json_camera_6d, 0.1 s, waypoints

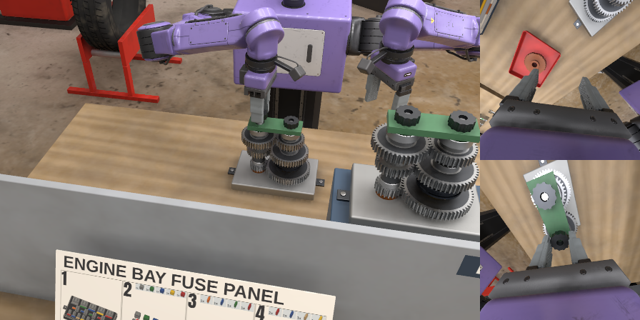R 47 -113 1126, 1 75 66, -33 62 -71, 35. L 325 -123 1081, 1 75 66, -41 -60 69, 80. Base. Camera 1662, -1 -75 -66
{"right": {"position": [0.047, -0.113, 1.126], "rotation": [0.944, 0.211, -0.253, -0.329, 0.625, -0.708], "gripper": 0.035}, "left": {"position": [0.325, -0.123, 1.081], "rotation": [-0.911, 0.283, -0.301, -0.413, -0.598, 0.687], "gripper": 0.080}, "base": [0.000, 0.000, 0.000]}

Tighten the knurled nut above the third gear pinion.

{"right": {"position": [0.048, -0.107, 1.130], "rotation": [0.943, 0.211, -0.258, -0.333, 0.623, -0.708], "gripper": 0.000}, "left": {"position": [0.325, -0.123, 1.081], "rotation": [-0.906, 0.290, -0.310, -0.424, -0.590, 0.687], "gripper": 0.080}, "base": [0.000, 0.000, 0.000]}
